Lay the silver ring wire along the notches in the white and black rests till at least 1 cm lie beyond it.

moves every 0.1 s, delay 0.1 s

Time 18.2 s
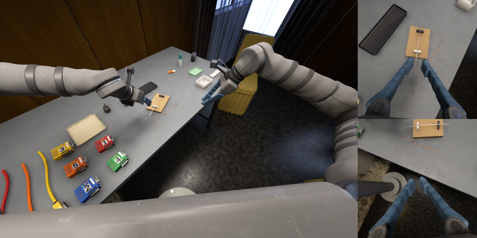C553 R530608355451587509517500598012e628567301 L458613360518583553594500467022e373535292

hold
hold
hold
hold
hold
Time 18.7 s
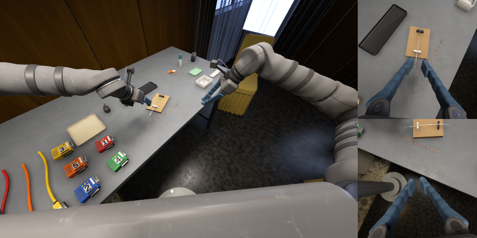C553 R530607355451587509517500598012e628567301 L458613360518583553594500467022e373535292

hold
hold
hold
hold
hold
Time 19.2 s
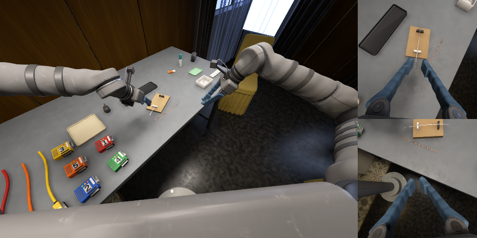C553 R530607355451587509517500598012e628567301 L458613360518583553594500467022e373535292

done
